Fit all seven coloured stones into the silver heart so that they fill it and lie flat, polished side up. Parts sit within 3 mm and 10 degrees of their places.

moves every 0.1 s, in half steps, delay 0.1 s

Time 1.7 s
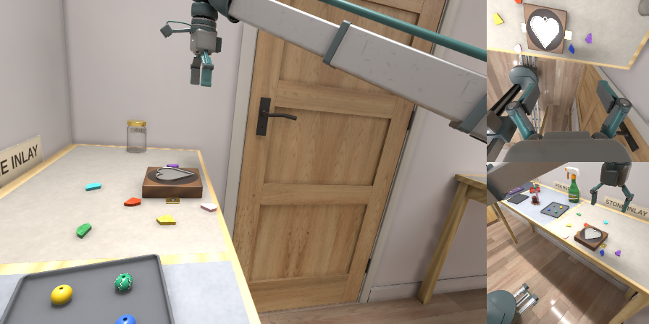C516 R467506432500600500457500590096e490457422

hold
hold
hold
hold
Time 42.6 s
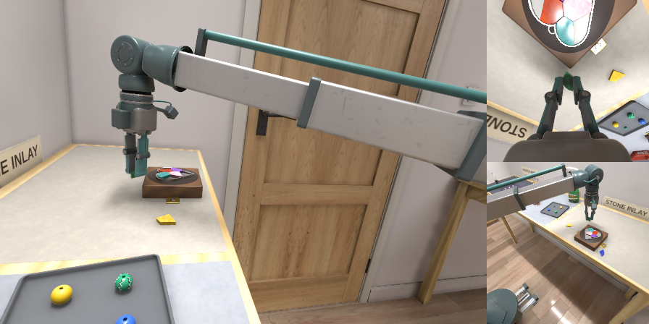C516 R446552389500600500583500444017e469499379

R534498644500564500500
R526510612500552500500
R518518579500536500500
R509524547502522500500
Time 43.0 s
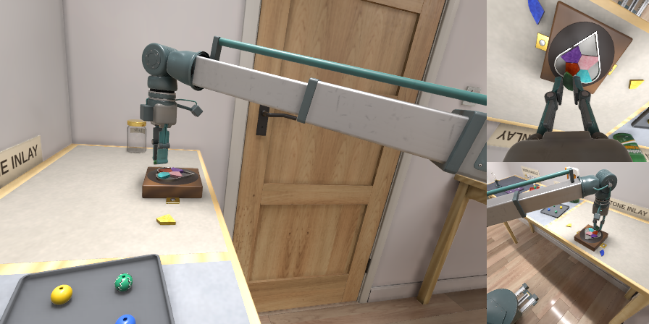C516 R451552411500600499559500419017e473498400

R505524522
hold
hold
hold
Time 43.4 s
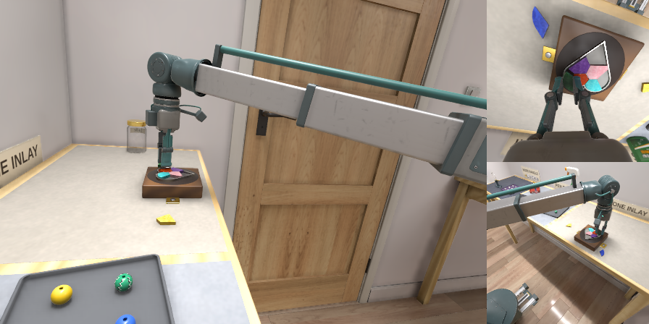C516 R452555415500600500553500415017e475501405

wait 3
R500500500
hold
hold
R500504500
R500506500
R500506500
R500506500
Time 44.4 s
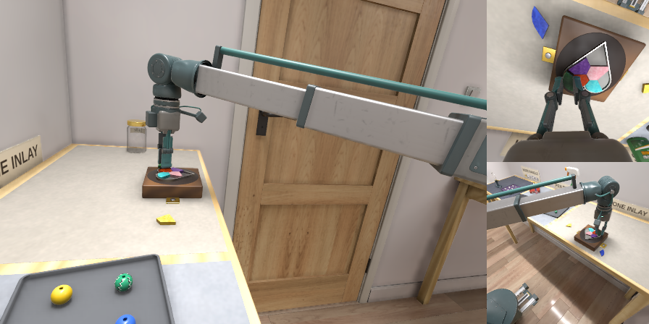C516 R452556415500600500553500415017e475502405

R502504498
R504502496
R504502496
R502502498
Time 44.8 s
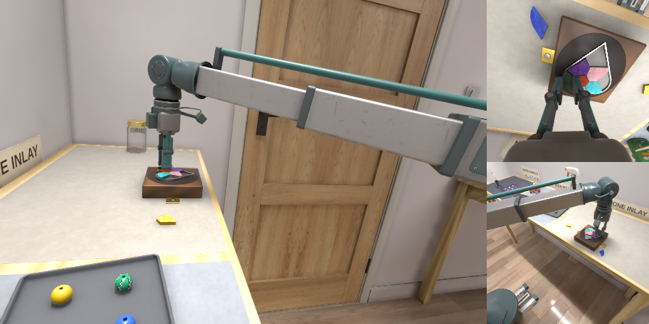C516 R452557415500600500553500415017e475502405

hold
R500502500
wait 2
R500500500500502500510
R500500500500502500505
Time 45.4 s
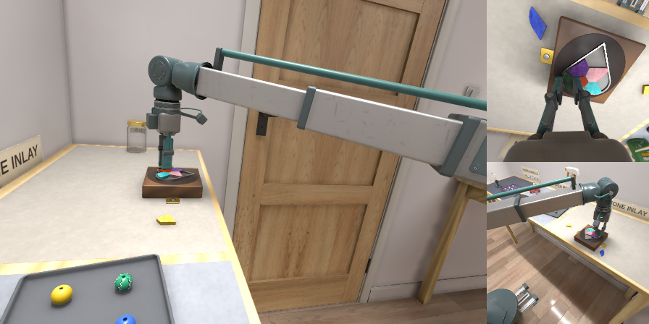C516 R452557414500600500553500415017e475503404

hold
hold
R502494502500498500500
R504482506500496500500
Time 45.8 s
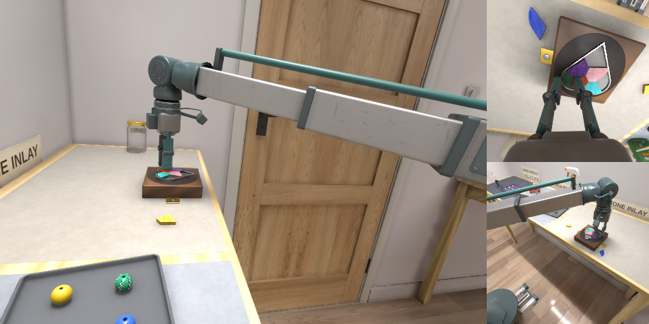C516 R452557414500600500553500415022e475503404

R515474525500484500500
R533472554500466500500
R550484581500448498508
R559500597498438498500
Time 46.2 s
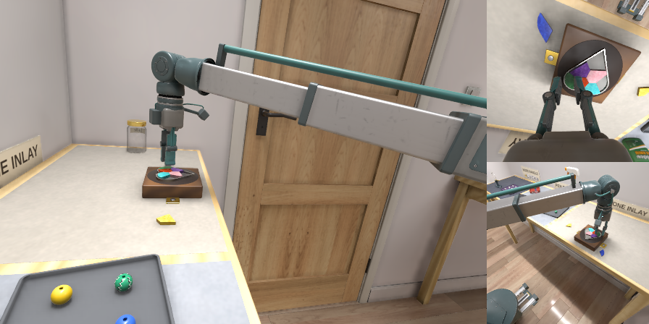C516 R454554418500600500559501419022e477500407

R555518591500442500500
R542530570500454500500
R528540546500470500500
R513550523
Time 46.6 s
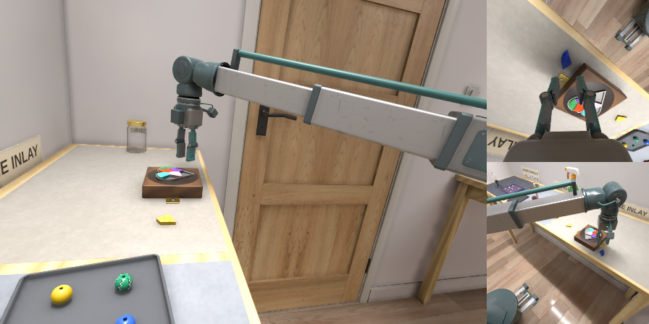C516 R463555432500600500581500441030e485501420

R505546510
R502532502
hold
R500504500
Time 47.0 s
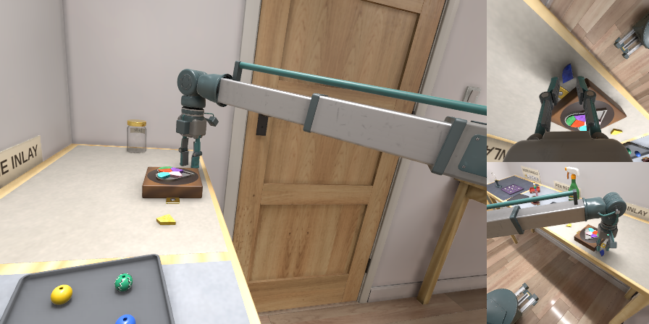C516 R465562435500600500585500447030e486507423

hold
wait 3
R500506500500498500500
R500514500
R500520500
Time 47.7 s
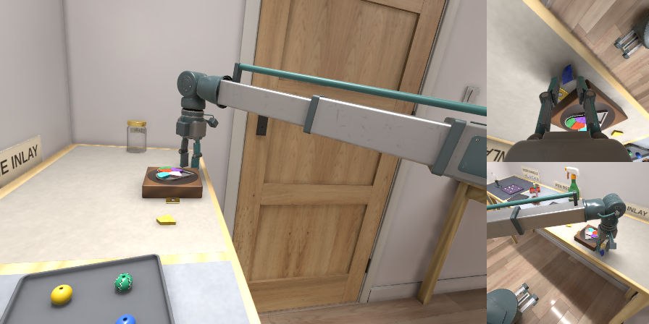C516 R465563435500600500585500447030e486508423

R500520500500498500500
R500516500
R500512500
R500508500
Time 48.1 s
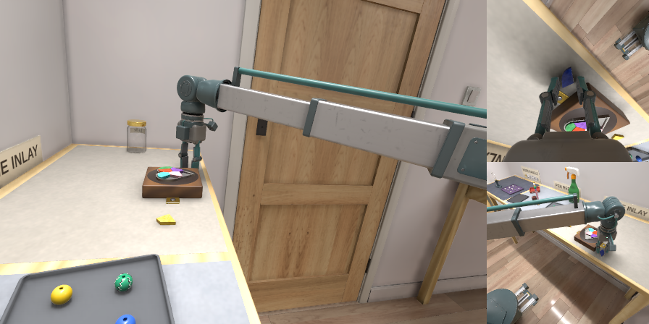C516 R465566435500600500586500448030e486511423

hold
R500502500500500500487
hold
hold
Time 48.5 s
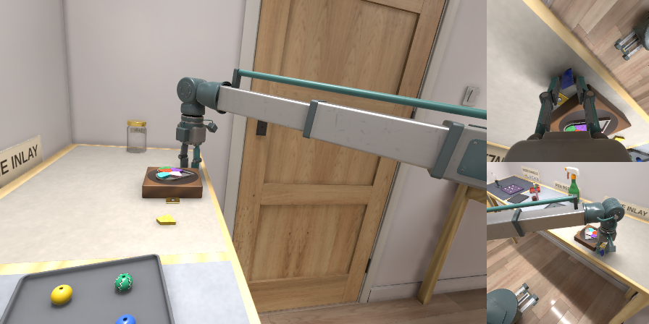C516 R465567435500600500586500448030e486512423

hold
hold
R500500500500500500493
hold
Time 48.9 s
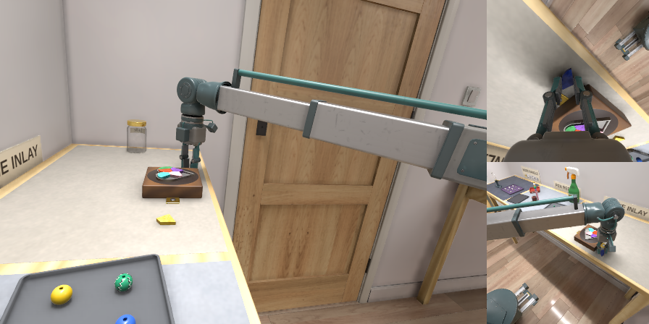C516 R465567435500600500586500448021e486512423

hold
R500484500
R500468500
R500450500500498500500
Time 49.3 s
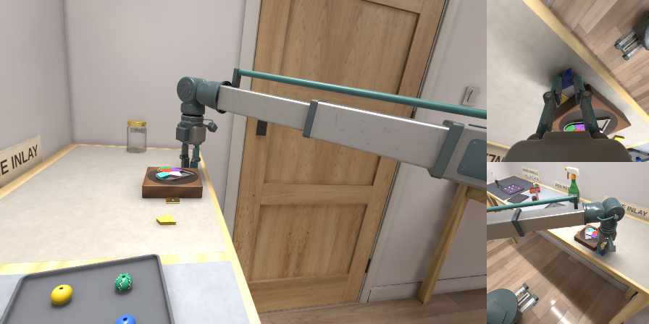C516 R465567435500600500586500449021e486511423

R500438498500492500500
R499422488500470500500
R497412476500442500500
R496418462500410500500
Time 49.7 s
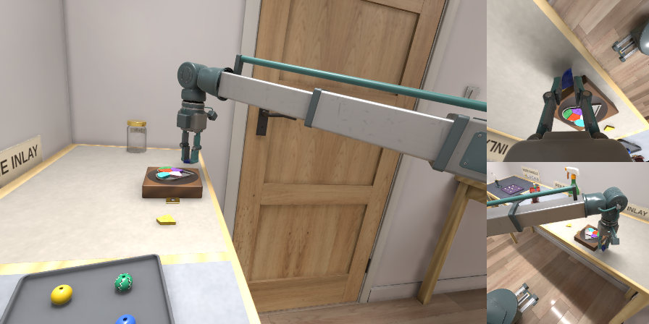C516 R464556434500600500590500456021e486503422

R495432454500386500500
R495454450500372500500
R495470446500364500500
R495484444500362500500
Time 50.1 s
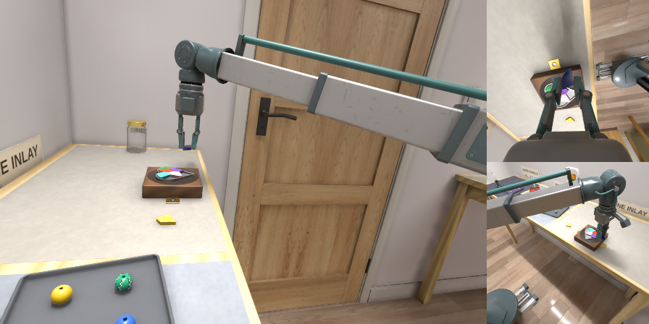C516 R464545427500600500599500516021e486493416

R493494446500362500500
R493502446500362500500
R493508446500362500500
R495514444500362500500
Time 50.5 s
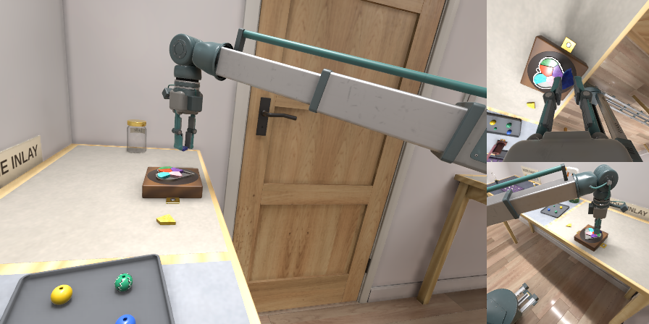C516 R463544418500600500560500580021e485491408

R495518446500360500500
R495524444500360500500
R493528446500362500500
R495532450500372500500
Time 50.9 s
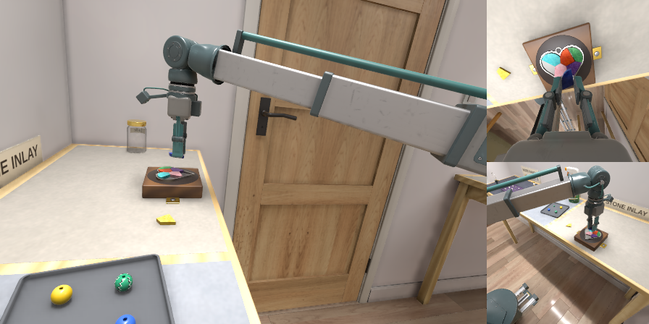C516 R462547409500600500487500599021e485493400

R495534454500384500500
R496532462500408500500
R498528472500430500500
R499524484500454500500
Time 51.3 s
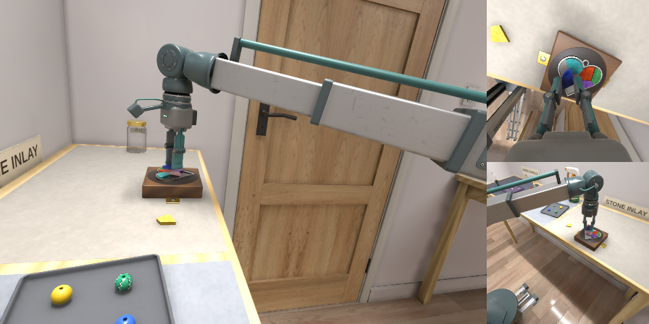C516 R461552402500600500432500573021e484498393

R499522490500472500500
R498516494500484500500
hold
hold
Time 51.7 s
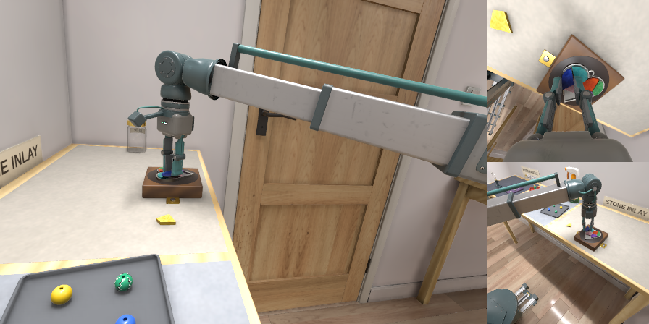C516 R461555400500600500421500561021e484501391

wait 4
R502502500
R500504500
R500506500
R500506502
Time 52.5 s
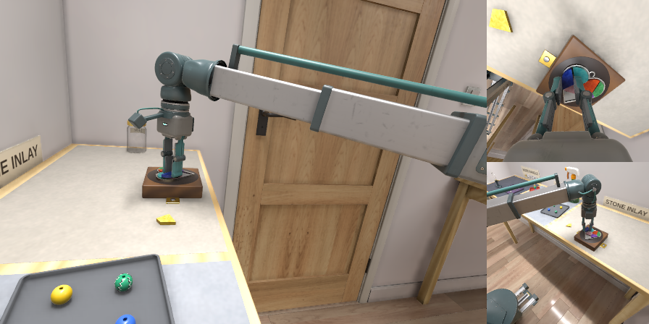C516 R461556400500600500420500560021e484502391

R500504504
R498502506
R498502504
R498504502
